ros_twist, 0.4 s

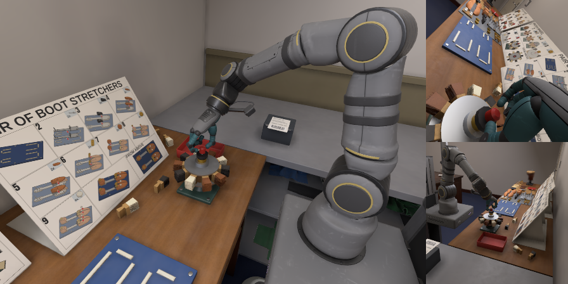R 418 -41 136, 2 4 -100, 47 88 5, 16, tips 14 20 91, 14 59 91, 5 37 62. Base. Camera 209 430 486, 30 -80 -53, -92 -38 6

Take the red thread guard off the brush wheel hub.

twist: {linear: {x: -0.001, y: 0.001, z: -0.015}, angular: {x: -0.02, y: 0.00, z: 0.00}}
gripper: {position: 0.007}
thumb: {thumb_x: 0.003, thumb_y: 0.009, thumb_z: 0.000}
index: {index_x: 0.001, index_y: -0.017, index_z: 0.000}
middle: {middle_x: 0.000, middle_y: 0.000, middle_z: 0.000}
cmd_vel: {linear: {x: 0.000, y: 0.000}, angular: {z: 0.000}}
